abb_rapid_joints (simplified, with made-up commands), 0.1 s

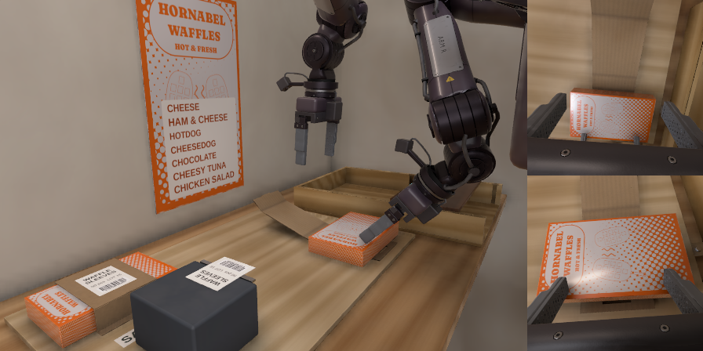R joints 107 2 -142 134 -59 -59 28, 377 -90 58, 68 12 -73, 18 -98 0, 110. L joints 114 -5 -114 73 -71 26 -2, 518 -64 191, 7 1 -100, 16 -99 0, 110. Torso joints 741. Base. Camera 28 528 324, 73 -65 -23, -67 -74 -3
T_ROB_R: MoveAbsJ [107.1,2.0,-141.8,134.0,-59.2,-58.8,28.5], v10, fine, tool0;
T_ROB_R: g_MoveTo 109.6;
T_ROB_L: MoveAbsJ [113.8,-5.3,-114.2,73.1,-71.1,26.0,-2.1], v10, fine, tool0;
T_ROB_L: g_MoveTo 109.8;
Set_torso [740.7];
Set_base [0.0,0.0,0.0];

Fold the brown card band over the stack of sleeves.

T_ROB_R: MoveAbsJ [107.0,1.9,-142.0,133.5,-58.4,-58.1,27.9], v30, fine, tool0;
T_ROB_L: MoveAbsJ [114.0,-5.3,-114.3,72.5,-71.3,26.4,-2.6], v30, fine, tool0;
T_ROB_L: g_MoveTo 110.0;
